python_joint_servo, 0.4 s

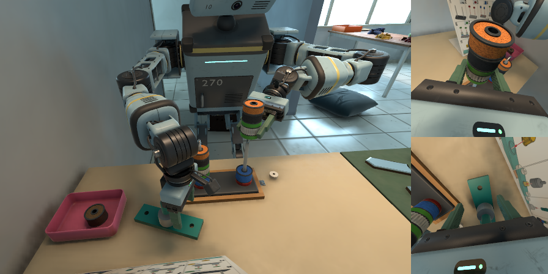R joints 115 15 -90 48 87 -86 -37, 673 -168 68, -1 0 -100, 94 -34 0, 76. L joints 119 42 -94 126 27 -45 70, 540 21 223, 68 -62 -40, -68 -74 0, 52. Torso joints 360. Base. Camera 996 -117 511, -83 3 -56, 5 100 -2
right.servo_j([2.008, 0.260, -1.564, 0.832, 1.516, -1.505, -0.649])
right.gripper.move(0.076)
left.servo_j([2.083, 0.730, -1.636, 2.202, 0.477, -0.791, 1.219])
left.gripper.move(0.052)
torso.move(0.360)
base.move(0.000, 0.000, 0.000)

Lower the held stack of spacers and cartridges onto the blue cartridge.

right.servo_j([2.001, 0.257, -1.565, 0.806, 1.507, -1.497, -0.672])
left.servo_j([2.083, 0.732, -1.636, 2.203, 0.477, -0.790, 1.219])
left.gripper.move(0.049)
